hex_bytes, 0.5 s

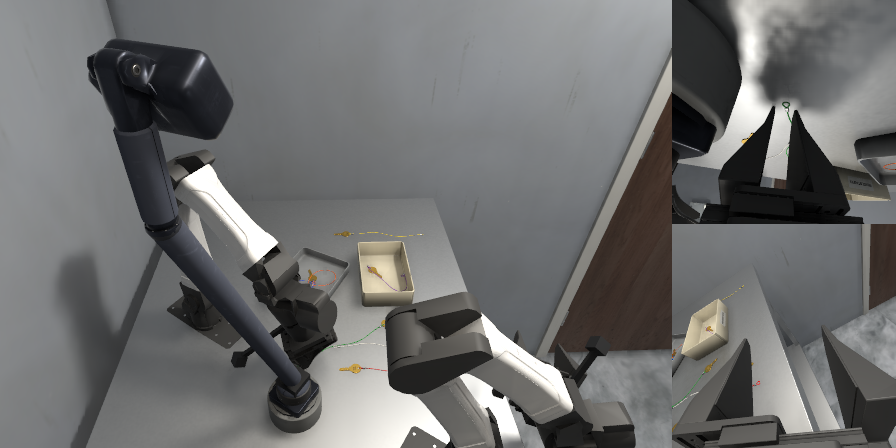R 373 676 520, 12 30 95, 95 24 -19, 75. L -63 797 564, 36 93 10, -26 0 97, 19. Camera 810, 0 61 79, 100 -1 0

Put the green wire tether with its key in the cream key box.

8008008008008008000007FD7FF8038057F980BFFF
